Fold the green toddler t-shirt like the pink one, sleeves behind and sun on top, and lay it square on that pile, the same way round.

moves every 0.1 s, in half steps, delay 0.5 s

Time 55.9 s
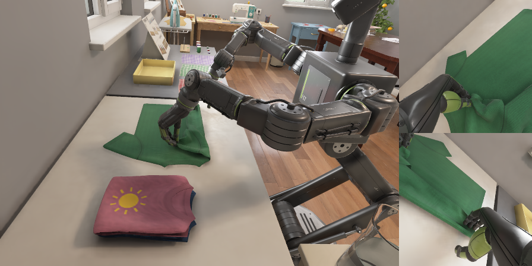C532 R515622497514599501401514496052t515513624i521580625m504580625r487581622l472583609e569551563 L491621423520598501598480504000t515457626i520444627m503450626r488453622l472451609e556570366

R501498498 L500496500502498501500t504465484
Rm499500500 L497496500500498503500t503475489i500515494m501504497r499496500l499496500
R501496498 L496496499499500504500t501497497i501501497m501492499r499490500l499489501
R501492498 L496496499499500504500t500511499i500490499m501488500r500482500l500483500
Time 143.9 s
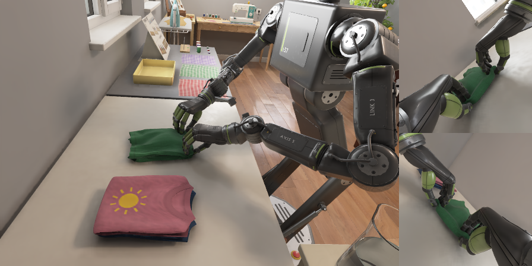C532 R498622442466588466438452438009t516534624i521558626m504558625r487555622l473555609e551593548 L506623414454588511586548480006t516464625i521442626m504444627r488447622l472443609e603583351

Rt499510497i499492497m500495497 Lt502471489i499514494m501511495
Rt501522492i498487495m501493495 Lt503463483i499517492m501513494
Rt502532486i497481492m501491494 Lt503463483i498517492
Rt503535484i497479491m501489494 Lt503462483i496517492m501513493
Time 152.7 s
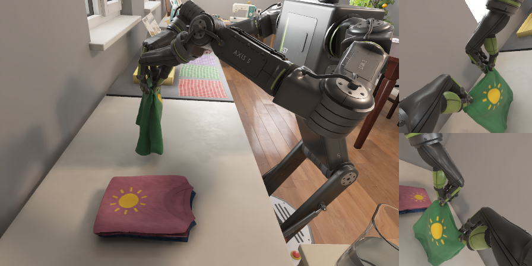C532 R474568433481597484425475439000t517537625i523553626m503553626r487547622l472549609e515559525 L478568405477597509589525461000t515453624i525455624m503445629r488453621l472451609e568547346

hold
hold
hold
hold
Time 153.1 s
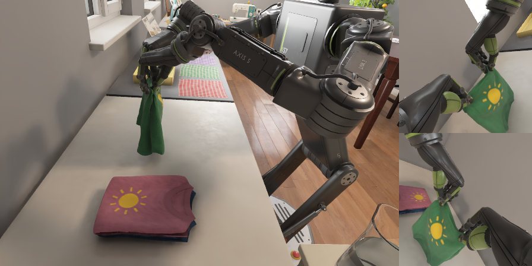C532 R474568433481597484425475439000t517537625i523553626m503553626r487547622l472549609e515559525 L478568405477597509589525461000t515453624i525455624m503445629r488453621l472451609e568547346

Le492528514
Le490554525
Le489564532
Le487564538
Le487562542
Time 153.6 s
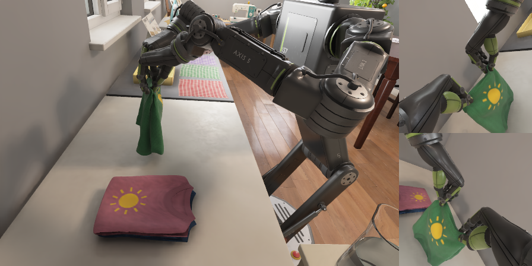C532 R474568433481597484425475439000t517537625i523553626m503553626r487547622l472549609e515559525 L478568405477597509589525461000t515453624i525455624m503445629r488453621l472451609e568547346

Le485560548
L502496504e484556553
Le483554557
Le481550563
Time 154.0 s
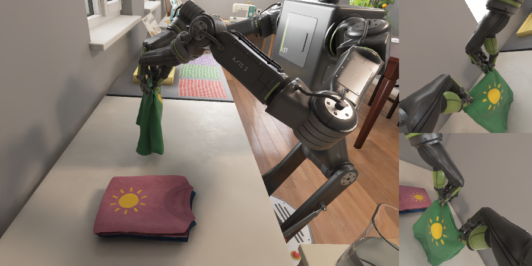C532 R474567433481597484425475439000t517537625i523553626m503553626r487547622l472549609e515559525 L478568405477597509589525461000t515453624i525455624m503445629r488453621l472451609e567559351

L502498501e481546568
Le480540572
Le481532570
hold
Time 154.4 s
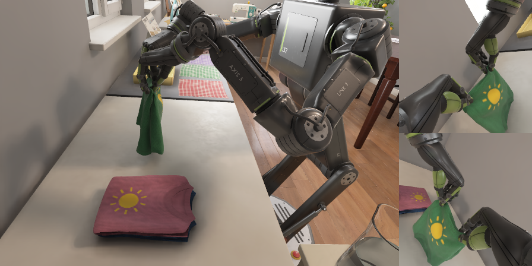C532 R474568433481597484425475439000t517537625i523553626m503553626r487547622l472549609e515559525 L478568405477597510589525461000t515453624i525455624m503445629r488453621l472451609e564572362

Le495504516
hold
hold
R502498501
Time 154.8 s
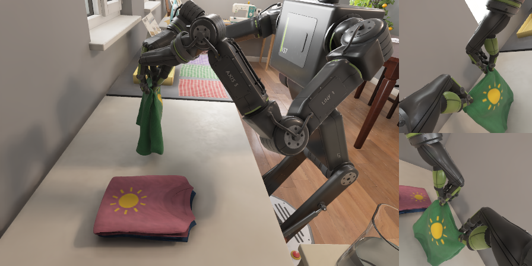C532 R474568433481597484425475439000t517537625i523553626m503553626r487547622l472549609e515559525 L478568405477597510589525461000t515453624i525455624m503445629r488453621l472451609e560581377

hold
hold
B502503500
B508513500
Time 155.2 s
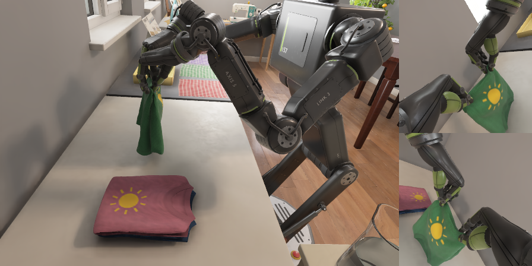C532 R474568433481597484425475439000t517537625i523553626m503553626r487547622l472549609e515559525 L478568405477597509589525461000t515453624i525455624m503445629r488453621l472451609e560581379

B516527500
B522538500
Lt504471486 B524541501
B521535501
B514523500
hold
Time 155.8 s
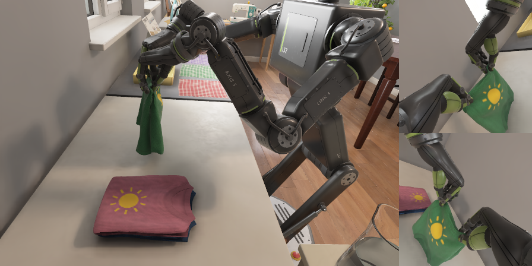C532 R473567431481597483425474439000t517537625i523553626m503553626r487547622l472549609e513559519 L477567403477597508589524461000t515453624i525455624m503445629r488453621l472451609e558581373

Lt504469485i495511494
hold
Li496513493
Li499515493
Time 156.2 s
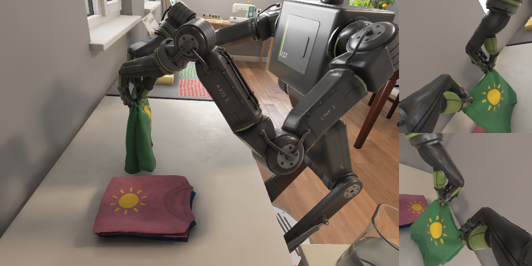C532 R467568409481597485425476438000t517537625i523553626m503553626r487547622l472549609e507559502 L470569381478597510589525462000t515453624i525455624m503445629r488453621l472451609e553581356

Lm503520490
hold
hold
L505494506
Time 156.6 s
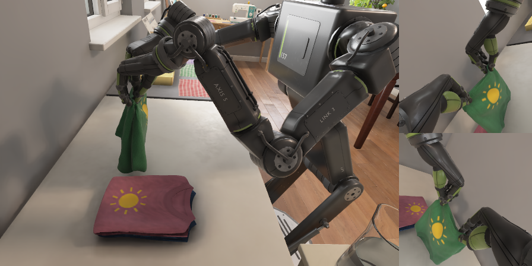C532 R468567413481597483425474439000t517537625i523553626m503553626r487547622l472549609e508559503 L471567385477597509589525461000t512451624i520453624m502442630r488453621l472451609e553581357

hold
R502498501 L502498501
hold
hold
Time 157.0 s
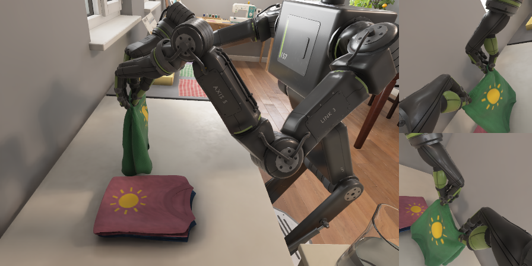C532 R467568410481597484425475438000t517537625i523553626m503553626r487547622l472549609e507559503 L471568382477597509589525462000t512451624i521453625m508440631r488453621l472451609e553581357

hold
hold
hold
hold
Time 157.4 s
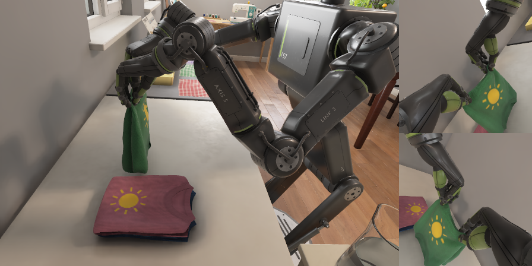C532 R467567411481597484425475439000t517537625i523553626m503553626r487547622l472549609e508559503 L471568383477597509589525461000t512451624i521453625m509440631r488453621l472451609e553581357

hold
hold
hold
hold
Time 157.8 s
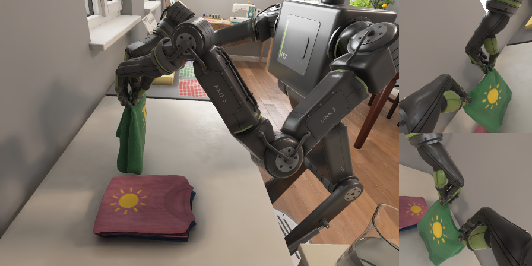C532 R467568411481597484425475438000t517537625i523553626m503553626r487547622l472549609e508559503 L471568383477597509589525461000t512451624i521453625m509440631r488453621l472451609e553581357

hold
hold
hold
hold
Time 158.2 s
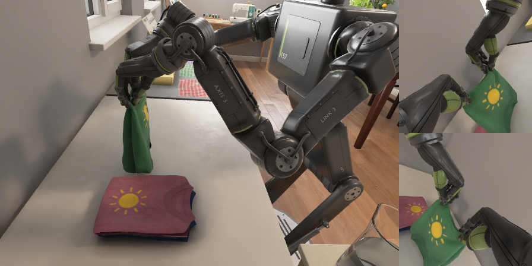C532 R467568411481597484425475438000t517537625i523553626m503553626r487547622l472549609e508559503 L471568383477597509589525461000t512451624i521453625m509440631r488453621l472451609e553581357

hold
hold
hold
hold
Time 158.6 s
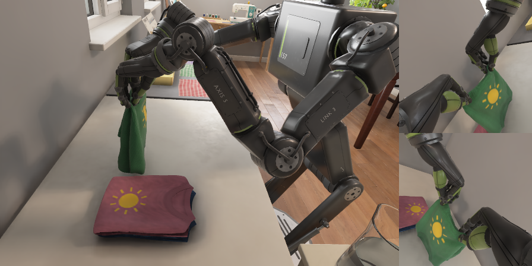C532 R467568411481597484425475438000t517537625i523553626m503553626r487547622l472549609e508559503 L471568383477597509589525461000t512451624i521453625m509440631r488453621l472451609e553581357

hold
hold
hold
hold
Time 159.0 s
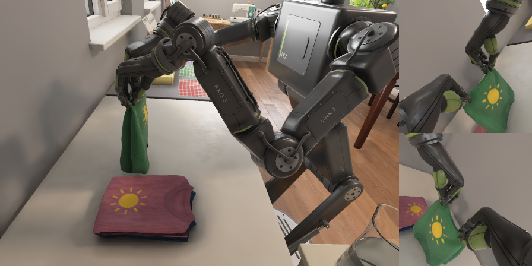C532 R467568411481597484425475438000t517537625i523553626m503553626r487547622l472549609e508559503 L471568383477597509589525461000t512451624i521453625m509440631r488453621l472451609e553581357

hold
hold
hold
hold
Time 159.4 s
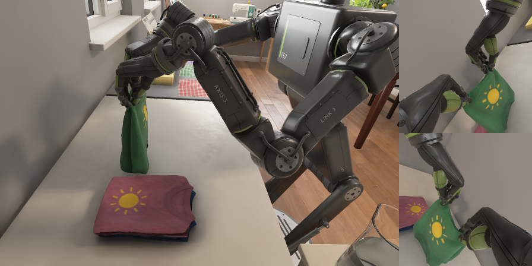C532 R467568411481597484425475438000t517537625i523553626m503553626r487547622l472549609e508559503 L471568383477597509589525461000t512451624i521453625m509440631r488453621l472451609e553581357

Le496502512
Le491508533
Le488512548
Le486510549
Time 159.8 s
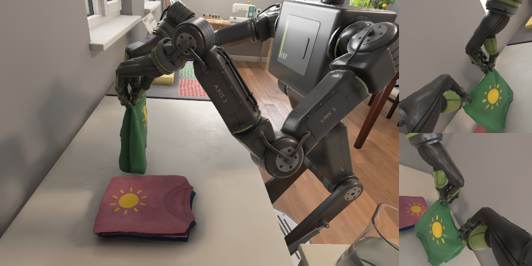C532 R467568411481597484425475438000t517537625i523553626m503553626r487547622l472549609e508559503 L471568383477597509589525461000t512451624i521453625m509440631r488453621l472451609e553581357

hold
hold
hold
hold
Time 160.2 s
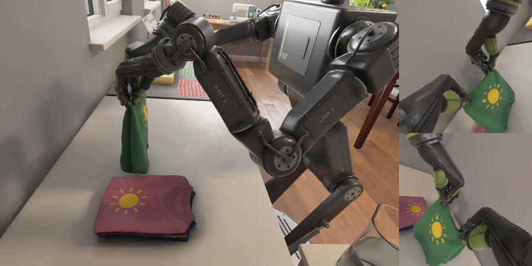C532 R467568411481597484425475438000t517537625i523553626m503553626r487547622l472549609e508559503 L471568383477597509589525461000t512451624i521453625m509440631r488453621l472451609e552583363

hold
R514494501 L514494501e505500489
R529492501 L527492500e512500474
R538490498501498498500 L537490500e518500461
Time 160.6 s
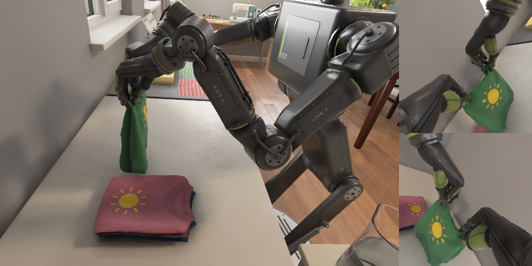C532 R467568411481597484425475439000t517537625i523553626m503553626r487547622l472549609e508559503 L471568383477597509589524461000t512451624i521453625m509440631r488453621l472451609e551584366

R545490496 L544490497500498497500e519498460
R547488492503498500500 L548488495e517500470
R550490492504498498500 L549490494500498497500
R553490489502498497500 L551490490
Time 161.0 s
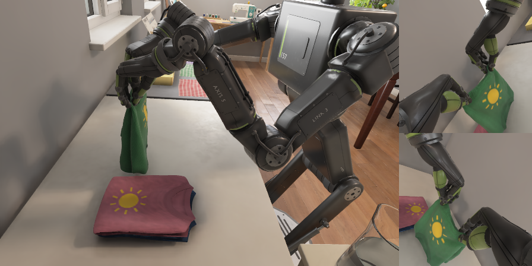C532 R469567411481597484425475438000t517537625i523553626m503553626r487547622l472549609e508559503 L472568383477597509589524462000t512451624i521453625m509440631r488453621l472451609e552584363

R554490487 L553492489500498497500e523504472
R555494483501498498500 L553494484e527496456
R554494480502496497500 L551496480500498497500e533492447
R555496476 L552496476500498497500e537490445
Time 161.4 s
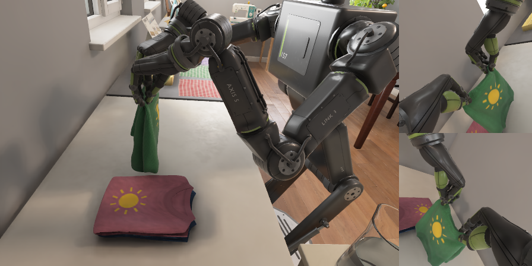C532 R478566410482597485426476437000t517537625i523553626m503553626r487547622l472549609e507559501 L481566382478597508590524462000t512451624i521453625m509440631r488453621l472451609e556585357

R552496473502498497500 L550496475500498497500e542486446
R548496471502496497500e495482466 L547496472500500497500e544484446
R544496470e490470473 L543498472500500497500e546482447
R539498474501498498500e494478471 L537498473500498497500e545480451
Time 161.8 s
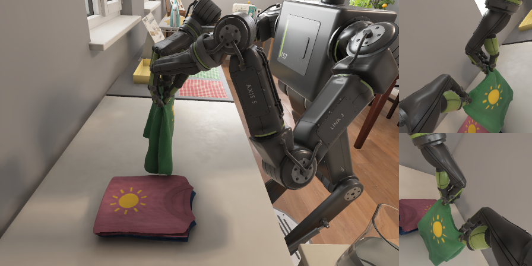C532 R489564407484598486426478436000t517537625i523553626m503553626r487547622l472549609e507559496 L492565379479598508590522464000t512451624i521453625m509440631r488453621l472451609e563585349

R535496476501498498500e500488470 L533496475500498497500e537486465
R531496478501496498500e498480472 L529496477
R524498480e495474484 L526498482500500497500
R517498487e495480494 L517500487
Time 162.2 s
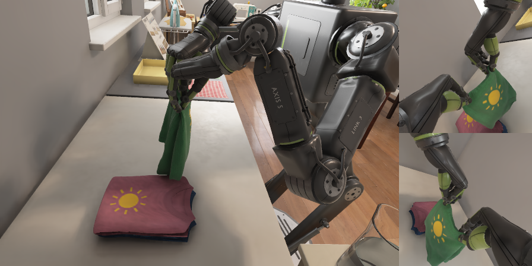C532 R500564400486598487428481434000t517537625i523553626m503553626r487547622l472549609e506556489 L503564373481598507591520464000t512451624i521453625m509440631r488453621l472451609e573582337

hold
hold
R504498498 L504498498
hold
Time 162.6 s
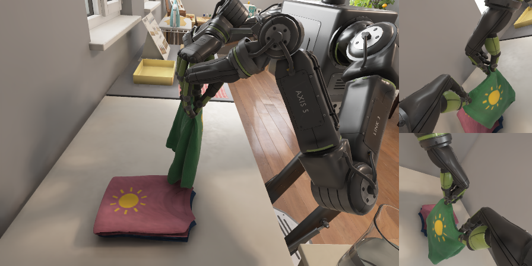C532 R506564395487598488429482432000t517537625i523553626m503553626r487547622l472549609e505552483 L509564368482598506592519465000t512451624i521453625m509440631r488453621l472451609e580580331

hold
hold
hold
L501500498
